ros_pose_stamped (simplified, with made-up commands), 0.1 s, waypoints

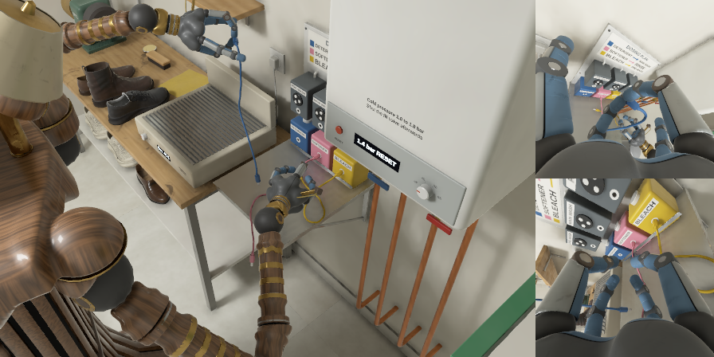R 730 65 1003, 73 64 -26, -39 8 -92, 36, tips 0 -28 179, 28 0 179, 0 28 179, -28 0 179. L 684 370 1358, 89 -31 -34, 32 -11 94, 0, tips 0 9 161, 115 0 177, 1 -10 161, -115 0 177. Base. Camera 144 -917 2115, 31 64 -70, 88 -47 -4
right_pose: {position: {x: 0.7299, y: 0.0653, z: 1.0028}, orientation: {x: -0.661, y: 0.439, z: -0.159, w: 0.588}}
right_gripper: {position: 0.0362}
right_thumb: {thumb_x: 0.0000, thumb_y: -0.0280, thumb_z: 0.1787}
right_index: {index_x: 0.0278, index_y: 0.0004, index_z: 0.1787}
right_middle: {middle_x: 0.0000, middle_y: 0.0278, middle_z: 0.1788}
right_ring: {ring_x: -0.0278, ring_y: -0.0005, ring_z: 0.1788}
left_pose: {position: {x: 0.6840, y: 0.3697, z: 1.3576}, orientation: {x: 0.667, y: 0.475, z: 0.333, w: 0.467}}
left_gripper: {position: 0.0000}
left_thumb: {thumb_x: 0.0000, thumb_y: 0.0093, thumb_z: 0.1608}
left_index: {index_x: 0.1149, index_y: 0.0004, index_z: 0.1775}
left_middle: {middle_x: 0.0009, middle_y: -0.0102, middle_z: 0.1610}
left_ring: {ring_x: -0.1152, ring_y: -0.0002, ring_z: 0.1775}
base: {forward: 0.0000, left: 0.0000, turn_left: 0.000}

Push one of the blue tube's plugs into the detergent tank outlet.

right_pose: {position: {x: 0.7294, y: 0.0647, z: 1.0027}, orientation: {x: -0.660, y: 0.439, z: -0.159, w: 0.588}}
right_gripper: {position: 0.0363}
right_thumb: {thumb_x: 0.0000, thumb_y: -0.0279, thumb_z: 0.1793}
right_index: {index_x: 0.0278, index_y: 0.0004, index_z: 0.1788}
right_middle: {middle_x: 0.0000, middle_y: 0.0275, middle_z: 0.1782}
right_ring: {ring_x: -0.0277, ring_y: -0.0004, ring_z: 0.1788}
left_pose: {position: {x: 0.6840, y: 0.3697, z: 1.3577}, orientation: {x: 0.669, y: 0.476, z: 0.332, w: 0.465}}
left_thumb: {thumb_x: 0.0000, thumb_y: -0.0107, thumb_z: 0.1417}
left_index: {index_x: 0.1148, index_y: 0.0003, index_z: 0.1776}
left_middle: {middle_x: -0.0001, middle_y: 0.0200, middle_z: 0.1278}
left_ring: {ring_x: -0.1151, ring_y: -0.0002, ring_z: 0.1775}
base: {forward: 0.0001, left: 0.0000, turn_left: 0.000}
